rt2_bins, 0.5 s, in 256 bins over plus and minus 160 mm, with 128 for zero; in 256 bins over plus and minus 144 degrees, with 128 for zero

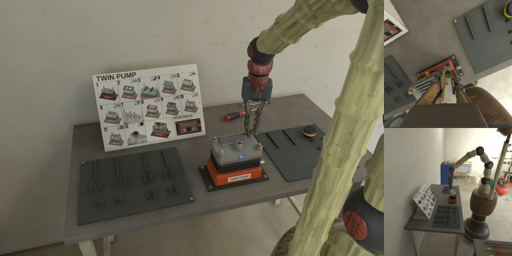R 536 81 973, 0 -1 -100, -31 -95 1, 12. Base. Camera -275 417 1582, 80 -12 -59, -15 -99 0

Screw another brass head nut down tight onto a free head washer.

0 123 125 128 129 128 73 250 128 128 128
